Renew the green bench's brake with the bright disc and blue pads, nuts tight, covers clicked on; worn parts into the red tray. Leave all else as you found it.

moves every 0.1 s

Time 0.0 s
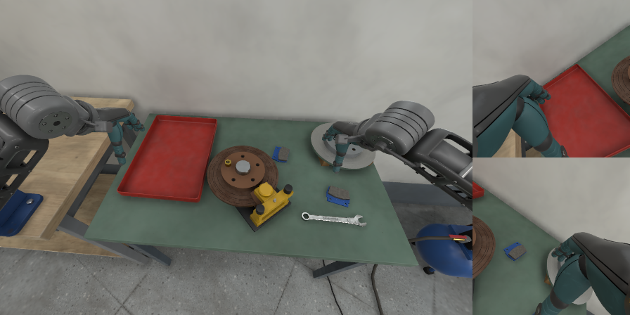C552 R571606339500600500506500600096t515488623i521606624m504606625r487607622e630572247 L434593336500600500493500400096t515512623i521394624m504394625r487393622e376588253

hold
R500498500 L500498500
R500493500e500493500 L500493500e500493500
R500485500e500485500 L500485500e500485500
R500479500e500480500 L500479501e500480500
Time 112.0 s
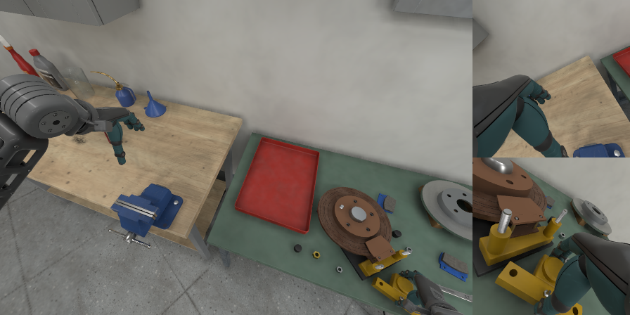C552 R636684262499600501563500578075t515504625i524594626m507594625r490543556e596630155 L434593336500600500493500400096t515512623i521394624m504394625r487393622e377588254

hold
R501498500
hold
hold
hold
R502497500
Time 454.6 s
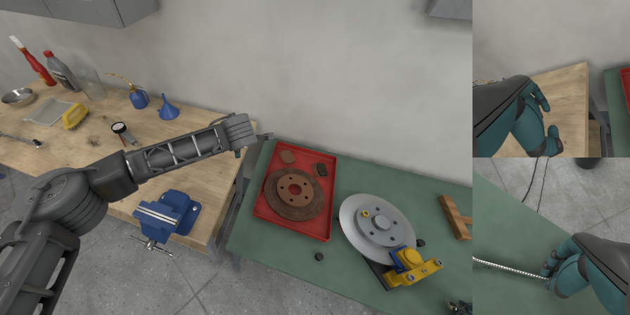C552 R681687251537570560492567426000t513539623i527552624m505555625r490543556e598640181 L503625358500600504523504403015t517474607i517432608m506457574r490459566e428578287

R500496503t501498499i497505500m501503500
R501496502t501494500i500506500m501506500r500499501
R500496500t501489500i500511500m500511500r500498505
R499497497t501491501i499510500m500508500r500499505
R498499494t501496501i499505500m499504500r500499505
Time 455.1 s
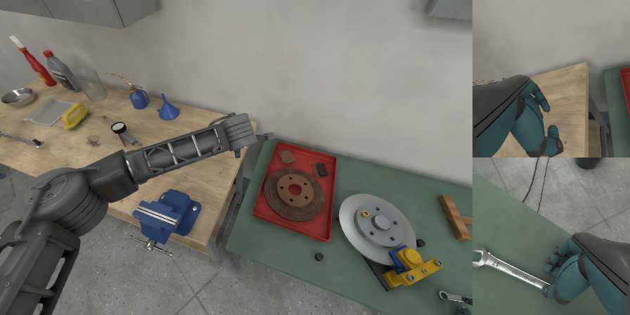C552 R680685252537570561493567426021t514529624i525565625m507565625r490542560e598640181 L503625358500600504523504403015t517474607i517432608m506457574r490459566e428578286

R498500492r500499505
R498501491r500499504
R498501490r500499503
R499500491
R499499494
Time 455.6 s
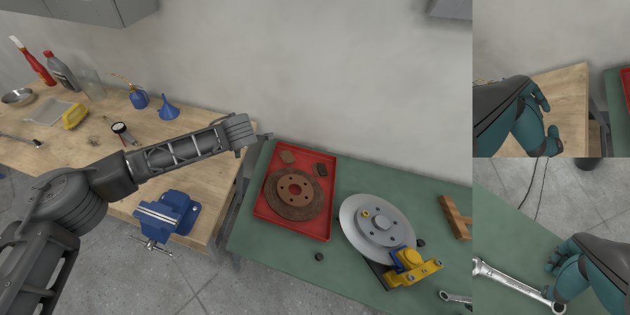C552 R680685247537570561493567426022t515528624i524566625m506566625r490540566e596640178 L503625358500600504523504403015t517474607i517432608m506457574r490459566e428578287

hold
R500500500
hold
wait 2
R500487500
R500473500499497500500t500493500i500506500m500506500e509495496
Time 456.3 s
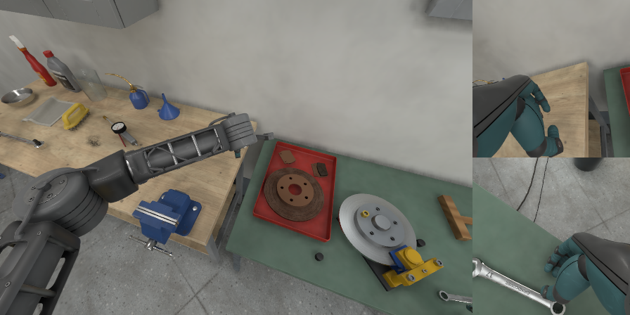C552 R679683246537570561492567426022t515529624i524566625m506566625r490540566e596640177 L503625358500600504523504403015t517474607i517432608m506457574r490459566e428578286

R502467502497487501500t500490500i500509500m500509500e518488491
R504470505494477502500e525484491
R503481511493472501500e526483494
R502493517492470499500
R501498520492470498500
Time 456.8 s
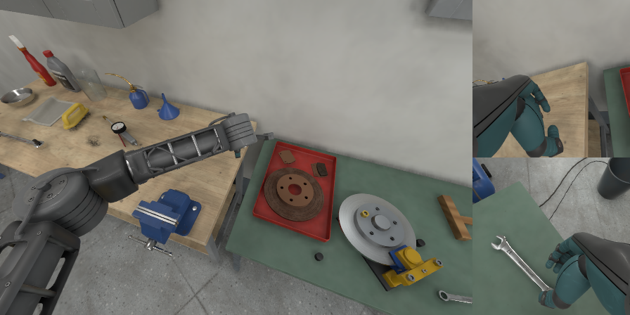C552 R679671251511577562523559423041t515519624i524574625m506575625r490540566e608633174 L503625358500600504523504403015t517474607i517432608m506457574r490459566e428578287

R501498521492470498500
R501498521492471498500
R502498522492471498500e524481507
R501498522492471498500e524480509
R501498522492471498500e522481511
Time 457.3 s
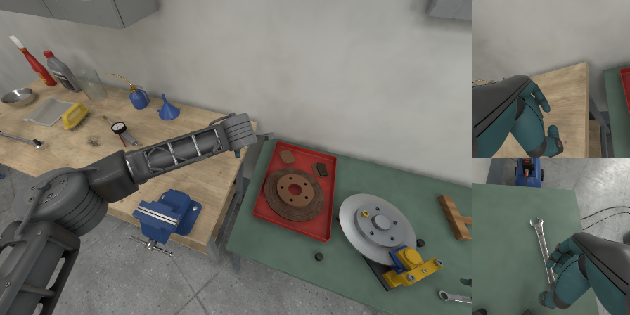C552 R679670262483586548565546440041t515519624i524575625m506575625r490540566e621623178 L503625358500600504523504403015t517474607i517432608m506457574r490459566e428578286

R500499522493470498500
R500498522493470497500
R500498522494471496500
R500498523495471495500
R499499522497470494500
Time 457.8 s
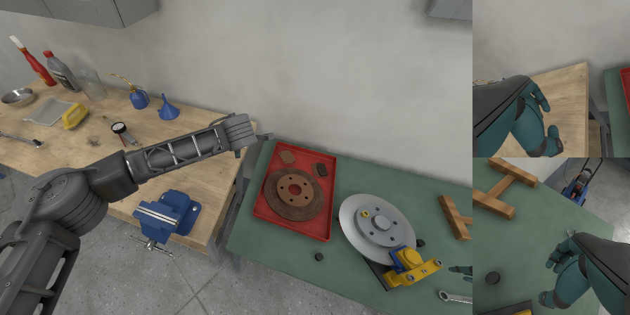C552 R678670273469593522591535480041t515519624i524575625m506575625r490540566e630615185 L503625358500600504523504403015t517474607i517432608m506457574r490459566e428578286

R498498522498470493500e510487506
R498499521500471492500e509488505
R499498521501471492500
R498499521501471492500
R498499522501471492500
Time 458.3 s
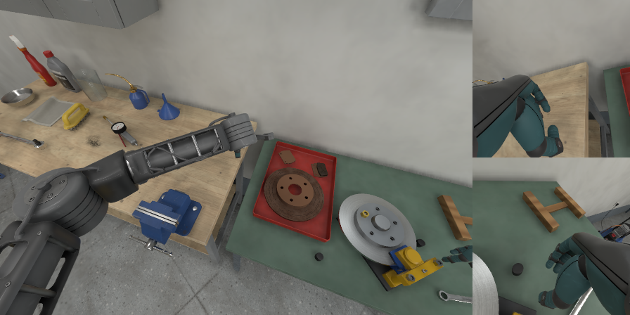C552 R677669285476597505592521532041t515519624i524575625m506575625r490540566e634609188 L503625358500600504523504403015t517474607i517432608m506457574r490459566e428578286

R497499521501470492500
R497499520501470492500
R497499520501471492500
R498499521501471492500
R498506517502471492500
